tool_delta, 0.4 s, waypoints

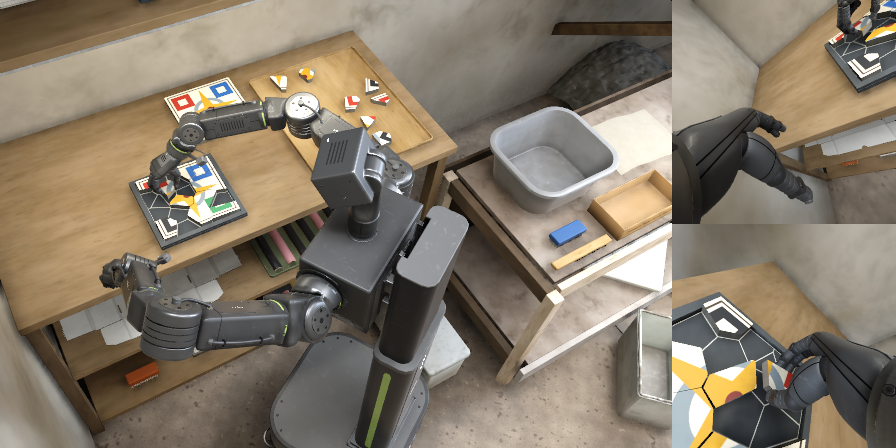R -380 1439 1169, 0 100 0, -88 0 -48, 29, tips 13 17 104, 20 57 105, 5 60 105, -8 35 47, -18 35 43. L -416 1381 822, 0 100 1, 78 0 -63, 79, tips 13 7 104, 20 -85 106, 5 -85 105, -8 -34 55, -18 -33 50. Base. Camera 1492, 5 80 59, 100 -6 0

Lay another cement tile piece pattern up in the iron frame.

R503498509500500500485t501516496i499493498m500492498r500499500l500500500 L500500500500500500499t500501500i500501500m500500500r500500500l499500499 B500500500
